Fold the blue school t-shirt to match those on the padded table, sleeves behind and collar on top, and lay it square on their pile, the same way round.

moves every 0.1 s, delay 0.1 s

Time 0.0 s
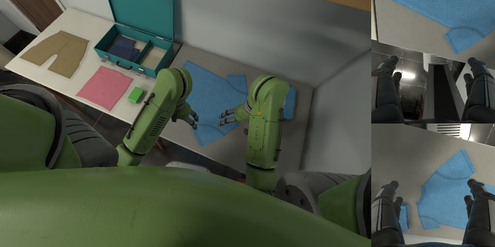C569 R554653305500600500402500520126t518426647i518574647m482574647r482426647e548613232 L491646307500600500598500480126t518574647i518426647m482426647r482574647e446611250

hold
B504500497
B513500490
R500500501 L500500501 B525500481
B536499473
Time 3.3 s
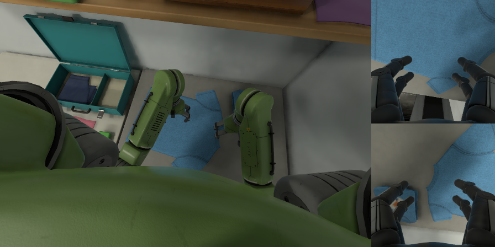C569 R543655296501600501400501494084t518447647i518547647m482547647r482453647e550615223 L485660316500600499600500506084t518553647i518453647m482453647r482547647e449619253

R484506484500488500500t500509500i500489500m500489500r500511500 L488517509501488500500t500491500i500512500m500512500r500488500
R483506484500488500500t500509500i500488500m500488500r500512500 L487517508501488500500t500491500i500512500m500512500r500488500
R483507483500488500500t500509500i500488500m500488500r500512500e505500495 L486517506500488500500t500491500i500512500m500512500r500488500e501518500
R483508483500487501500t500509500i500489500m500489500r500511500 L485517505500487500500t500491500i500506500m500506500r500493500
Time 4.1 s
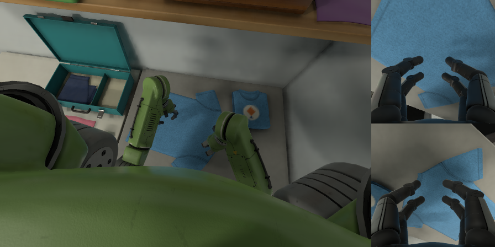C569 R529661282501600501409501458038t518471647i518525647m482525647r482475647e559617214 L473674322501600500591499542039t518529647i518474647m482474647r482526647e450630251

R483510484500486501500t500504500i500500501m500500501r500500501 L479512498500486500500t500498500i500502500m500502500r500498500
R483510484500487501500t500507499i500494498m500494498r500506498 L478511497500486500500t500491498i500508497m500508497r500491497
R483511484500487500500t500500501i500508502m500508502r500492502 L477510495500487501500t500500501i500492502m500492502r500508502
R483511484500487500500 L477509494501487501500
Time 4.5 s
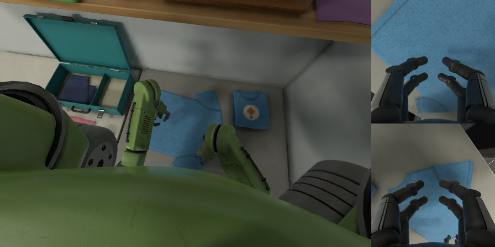C569 R521666275500600500420500440025t518477645i518518645m482518645r482482645e565619214 L464679321501600500580500560023t518523645i518483645m482483645r482517645e450632248

R483511485500486501500 L476508492501487501500
R500500500500500500500 L500500500500500500500
hold
Li500499500m500499500
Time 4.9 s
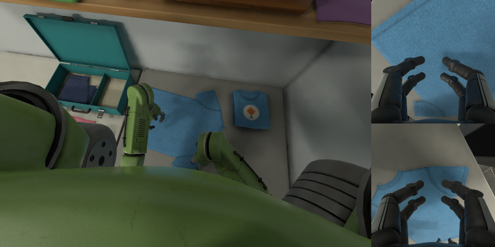C569 R518668273501600501425501434032t518476646i518524646m482524646r482476646e569621216 L460681321501600500575499566032t518524646i518476646m482476646r482524646e451633245

hold
hold
hold
hold
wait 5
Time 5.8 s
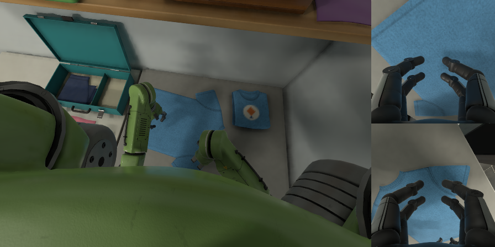C569 R518668273501600501424501434033t518476646i518524646m482524646r482476646e568620216 L460681320500600500575500566032t518524646i518476646m482476646r482524646e450633246

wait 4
Le500504501
hold
R499501498500499500500 L498500498500499500500
R497502497500497500500 L494500496500498500500
R495505495500496500500 L491502495500496500500
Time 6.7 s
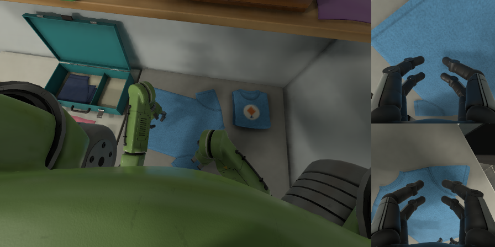C569 R518667272501600501425501434033t518476646i518524646m482524646r482476646e568620216 L460680320500600500575500566032t518524646i518476646m482476646r482524646e450633245

R494506494500495500500 L489502494500495500500
R500500500500500500500 L500500500500500500500
hold
hold
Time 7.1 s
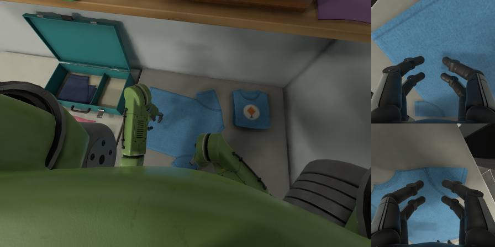C569 R517669271501600501428501431033t518476646i518524646m482524646r482476646e569621217 L457681319501600500573499569033t518524646i518476646m482476646r482524646e451633244

hold
hold
hold
hold
Re500499500 Le500506501
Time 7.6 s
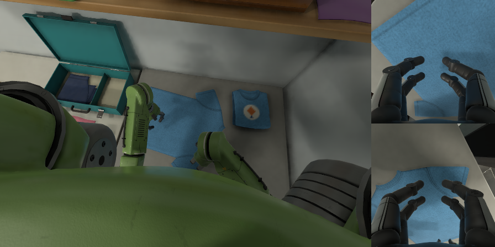C569 R517668272501600501427501432033t518476646i518524646m482524646r482476646e568621216 L458680319500600500573500568033t518524646i518476646m482476646r482524646e451633244

hold
hold
hold
hold
B500500503
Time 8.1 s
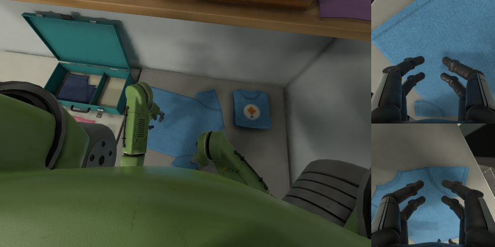C569 R517667272501600501427501432033t518476646i518524646m482524646r482476646e568619216 L458680319500600500573500568033t518524646i518476646m482476646r482524646e451634245

B499500513
B497500528
B496500543
B495500555
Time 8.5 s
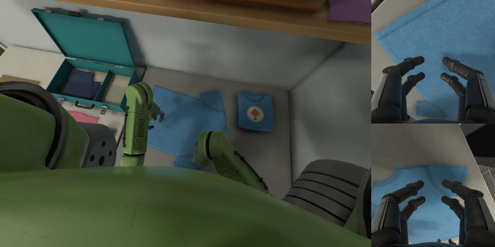C569 R517667271501600501427501432033t518476646i518524646m482524646r482476646e568619215 L458680319500600500573500568033t518524646i518476646m482476646r482524646e451634245

B494500565
B493499571
B493499572
B494500569
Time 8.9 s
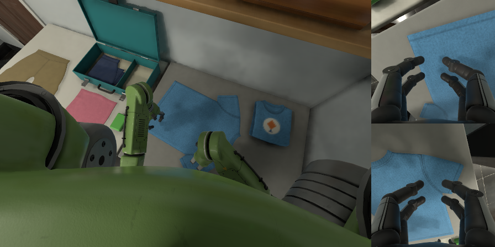C569 R517667272501600501427501432033t518476646i518524646m482524646r482476646e568619214 L458680319501600500573500568033t518524646i518476646m482476646r482524646e451634246

B494500563
B495500554
B496500541
B498500527
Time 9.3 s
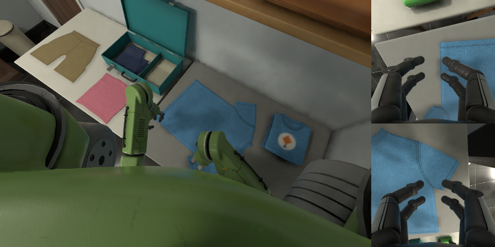C569 R517667272501600501427501432033t518476646i518524646m482524646r482476646e568619215 L458680319501600500573499568033t518524646i518476646m482476646r482524646e451634246

hold
hold
hold
hold
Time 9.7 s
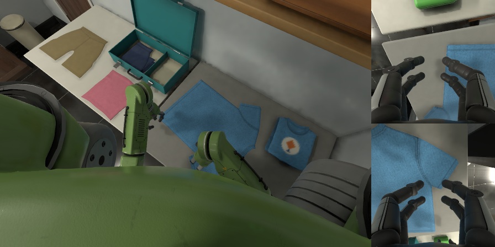C569 R517667272501600501427501432033t518476646i518524646m482524646r482476646e568619216 L458680319500600500573499568033t518524646i518476646m482476646r482524646e451634245

hold
hold
R499503495t500501500 L503501503i500501500m500501500r500499500
R499507491t500505499i500491498m500491498r500509498 L506502507t500494499i500509498m500509498r500491498
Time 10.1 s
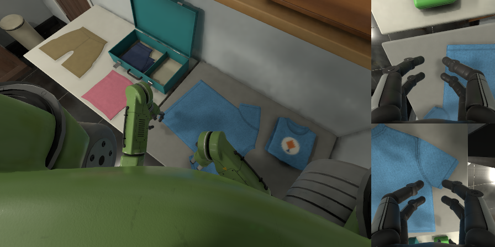C569 R517667271501600501427501432033t518476646i518524646m482524646r482476646e569619216 L458680320500600500573500568032t518524646i518476646m482476646r482524646e451634245

R499510489500499500500t500501500i500498500m500498500r500502500e509510499 L509503510500499500500t500499500i500502500m500502500r500498500e500500506
R498511487t500503500i500494499m500494499r500506499e505507500 L509504511t500496499i500506499m500506499r500494499e500503511
R498513486500499500500t500511497i500485495m500485495r500515495 L509505511500499500500t500489497i500515495m500515495r500486495
R498515485500499500500t500501500i500498500m500498500r500502500 L510506511500499500500t500499500i500502500m500502500r500498500
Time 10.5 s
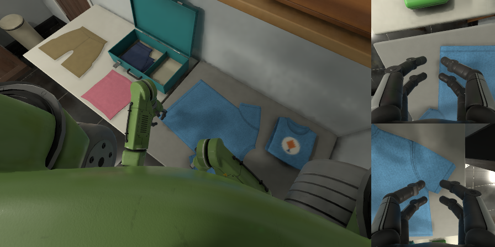C569 R516671266501600500427501431024t518479646i518519646m482519646r482481646e572621216 L461680324500600500573500569023t518520646i518481646m482481646r482518646e451633249

R497516487500499501500t500498502i500505502m500505502r500495502 L509508510t500503502i500495502m500495502r500505502
R497518488499499501500t500494502 L508509510500499500500
R498519488499498500500 L507510509501498500500t500503501
R498519490t500499500 L506510507
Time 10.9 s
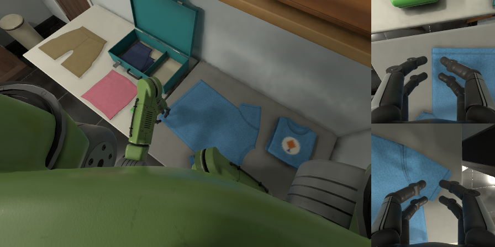C569 R515678261501600500429501430025t518479647i518520647m482520647r482480647e577623217 L465684328500600500571500570024t518521647i518480646m482480646r482519646e451635254

R498519492500499501500 L505511505500499499500
R498519493500499501500 L504512504500499500500r500501500
R499518494 L503511504
R499517496500499500500 L502511502500499500500
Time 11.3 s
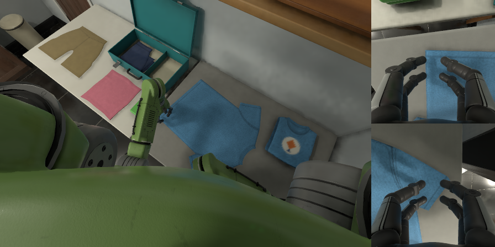C569 R515687257500600500430500429026t518479647i518521647m482521647r482479647e580625218 L467689331500600500570500571026t518521647i518479647m482479647r482521647e452637256

R499515497 L501510502
R499513498500499501500 L501509500
R499507499
L500501499
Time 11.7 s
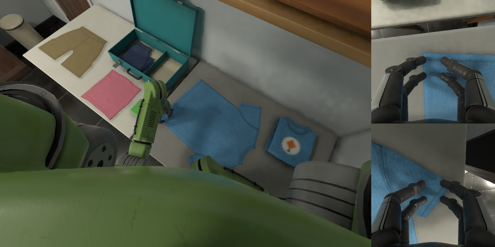C569 R514693256500600500431500428026t518479647i518521647m482521647r482479647e581627219 L468693331500600499570501572026t518521647i518479647m482479647r482521647e452638257

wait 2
R500500499
R500501499 L500501500
R500502500 L500502500
R500502500 L499503500
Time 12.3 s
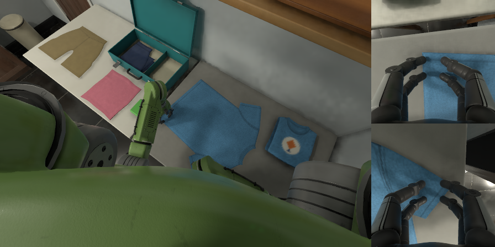C569 R514693256500600500431500428026t518479647i518521647m482521647r482479647e581627219 L468693331500600500570500572026t518521647i518479647m482479647r482521647e452638257

R500502499 L499503499
R500503499 L500503499
R499503500 L500503500
R499503500 L500503500
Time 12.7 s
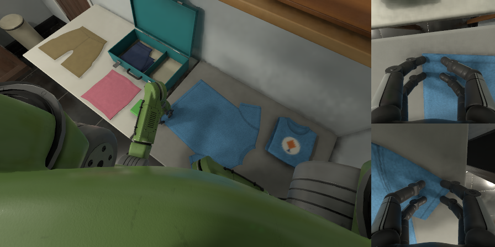C569 R514695256500600500431500428026t518479647i518521647m482521647r482479647e581627219 L468695331500600500570500572026t518521647i518479647m482479647r482521647e452638257

R500503500 L500504499
hold
hold
hold
